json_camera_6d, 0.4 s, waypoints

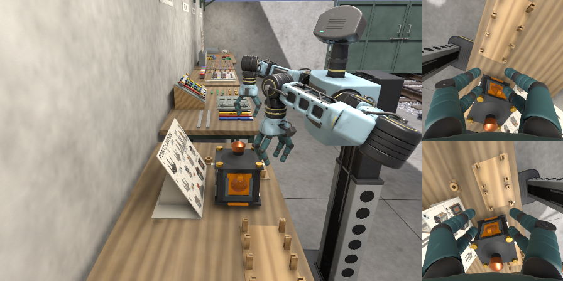R 168 -129 1280, -1 93 38, 95 12 -27, 56, tips 18 -36 131, 19 36 131, -19 36 131, -19 -36 131. L 187 51 853, 1 92 39, -94 15 -32, 38, tips 19 27 131, 19 -27 131, -19 -26 131, -19 27 131. Base. Camera 676, 0 -92 -39
{"right": {"position": [0.168, -0.129, 1.280], "rotation": [0.297, -0.357, 0.885, 0.955, 0.117, -0.273], "gripper": 0.056, "thumb": [0.018, -0.036, 0.131], "index": [0.019, 0.036, 0.131], "middle": [-0.019, 0.036, 0.131], "ring": [-0.019, -0.036, 0.131]}, "left": {"position": [0.187, 0.051, 0.853], "rotation": [0.354, 0.365, -0.861, -0.935, 0.149, -0.322], "gripper": 0.038, "thumb": [0.019, 0.027, 0.131], "index": [0.019, -0.027, 0.131], "middle": [-0.019, -0.026, 0.131], "ring": [-0.019, 0.027, 0.131]}, "base": [0.000, 0.000, 0.000]}

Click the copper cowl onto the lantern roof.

{"right": {"position": [0.199, -0.172, 1.384], "rotation": [0.391, -0.361, 0.846, 0.920, 0.143, -0.364], "gripper": 0.056, "thumb": [0.018, -0.036, 0.131], "index": [0.019, 0.036, 0.131], "middle": [-0.019, 0.036, 0.131], "ring": [-0.019, -0.037, 0.131]}, "left": {"position": [0.187, 0.050, 0.853], "rotation": [0.354, 0.363, -0.862, -0.935, 0.148, -0.322], "gripper": 0.038, "thumb": [0.019, 0.028, 0.131], "index": [0.019, -0.027, 0.131], "middle": [-0.019, -0.026, 0.131], "ring": [-0.019, 0.027, 0.131]}, "base": [0.000, 0.000, 0.000]}
